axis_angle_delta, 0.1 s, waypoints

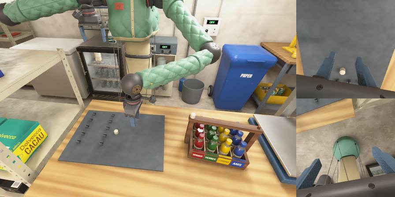R 488 -96 398, 0 0 -100, 0 -100 0, 110. L 816 209 125, 0 0 -100, 100 -8 0, 44. Base. Camera 1276 360 643, -77 -14 -62, -18 98 -1

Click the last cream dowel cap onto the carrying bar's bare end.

right position: 0.0 -0.1 0.0; rotation: 0.63 -0.77 0.11 0.1
left position: 0.2 -8.5 -4.4; rotation: 0.69 -0.63 -0.36 0.3
base: 0.0 -0.1 0.0
